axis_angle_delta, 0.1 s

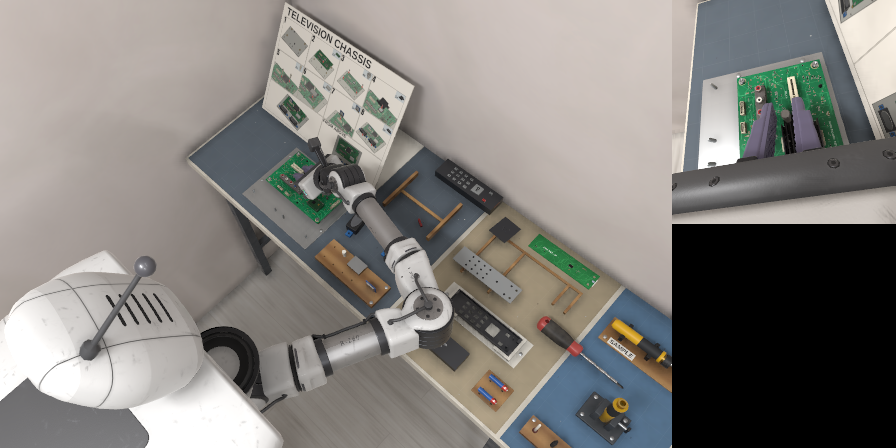R 693 341 51, 1 77 -64, 100 -1 0, 18. Base. Camera 245 -395 1282, 28 41 -87, 70 -71 -10

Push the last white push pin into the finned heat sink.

position: -0.2 -0.3 2.0; rotation: 0.89 -0.08 -0.45 0.1
base: 0.0 0.0 0.0
